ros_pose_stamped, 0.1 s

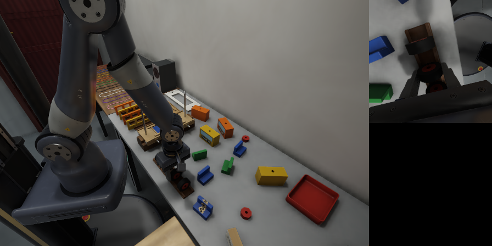R 358 -10 32, -1 0 -100, -89 -46 0, 46. Base. Camera 337 -426 594, 12 78 -62, 99 -16 -2
pose: {position: {x: 0.3580, y: -0.0105, z: 0.0320}, orientation: {x: -0.854, y: 0.520, z: 0.004, w: 0.001}}
gripper: {position: 0.0462}
base: {forward: 0.0000, left: 0.0000, turn_left: 0.000}

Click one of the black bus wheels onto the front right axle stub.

pose: {position: {x: 0.3590, y: -0.0084, z: 0.0470}, orientation: {x: -0.854, y: 0.520, z: 0.004, w: 0.000}}
gripper: {position: 0.0366}
base: {forward: -0.0001, left: 0.0000, turn_left: 0.000}
